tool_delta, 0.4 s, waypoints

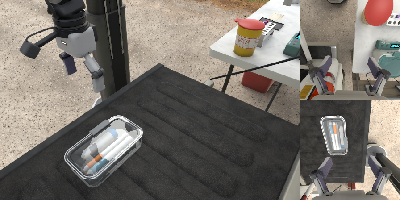R -156 324 431, 0 100 -2, -75 1 66, 96. L 529 296 884, 0 100 0, 64 0 76, 96. Camera 528, 0 67 75, 100 1 0

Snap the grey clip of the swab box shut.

R500501497499499500500 L499500501500500500500
